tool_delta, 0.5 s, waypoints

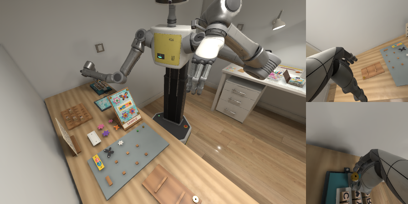R -642 660 1221, 1 100 -1, -21 1 98, 31, tips 15 27 134, 25 74 135, 7 74 135, -11 44 71. L 148 238 407, 0 100 0, 52 0 85, 104, tips 9 10 133, 25 -112 135, 7 -113 135, -11 -113 131. Base. Camera 712, -3 63 78, 100 4 0

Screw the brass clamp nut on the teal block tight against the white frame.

R499501500499500374501t500500500i500500500m500500500r500500500 L500500500500500500500
